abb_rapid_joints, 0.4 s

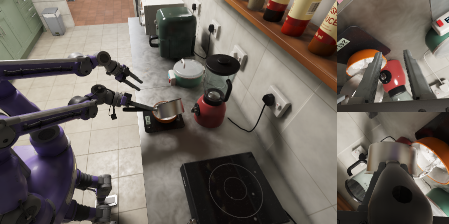R joints -55 15 120 -78 68 36, 451 153 1029, 92 -21 -34, -12 67 -74, 25. L joints 32 -13 103 32 50 -74, 413 351 1016, 65 -1 -76, 38 87 32, 38. Torso joints 268. Camera 421 -437 1658, 13 66 -74, 98 -19 1
T_ROB_R: MoveAbsJ [-54.8,15.2,120.0,-77.7,67.6,35.7], vmax, fine, tool0;
T_ROB_R: g_MoveTo 24.9;
T_ROB_L: MoveAbsJ [32.2,-13.2,103.2,32.5,50.2,-74.2], vmax, fine, tool0;
T_ROB_L: g_MoveTo 37.6;
Set_torso [268.4];

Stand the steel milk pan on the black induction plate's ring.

T_ROB_R: MoveAbsJ [-53.8,13.0,119.4,-76.2,65.1,38.8], vmax, fine, tool0;
T_ROB_R: g_MoveTo 0.0;
T_ROB_L: MoveAbsJ [32.2,-13.3,103.2,32.5,50.2,-74.2], vmax, fine, tool0;
